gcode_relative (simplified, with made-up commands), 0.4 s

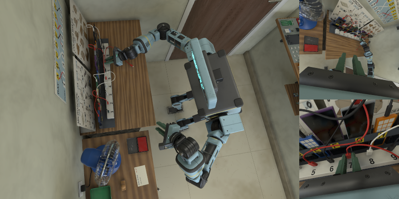R 673 -395 63, 86 -8 -51, -10 -100 0, 15. L 476 187 429, 36 -63 -69, -25 -78 58, 22. Base. Camera 669 304 1436, -17 -25 -95, -97 22 11

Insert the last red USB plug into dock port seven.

T1 G91 G1 X-0.1 Y0.0 Z4.6 A0.0 B0.0 C0.0 S0.0
